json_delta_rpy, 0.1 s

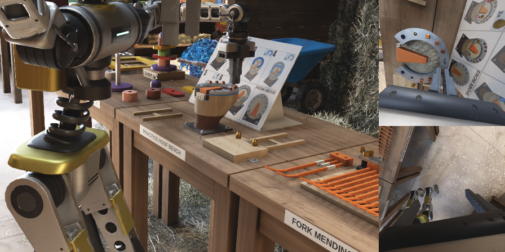R 351 -382 383, 0 0 -100, 0 -100 0, 110. L 315 450 154, 0 0 -100, 69 72 1, 7. Base. Camera 519 -1034 452, -22 93 -29, 97 24 4

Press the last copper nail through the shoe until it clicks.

{"left": {"position": {"x": -0.5, "y": 0.0, "z": -2.8}, "rotation": {"roll": -0.1, "pitch": 0.2, "yaw": 0.0}, "grip": 0.00}}
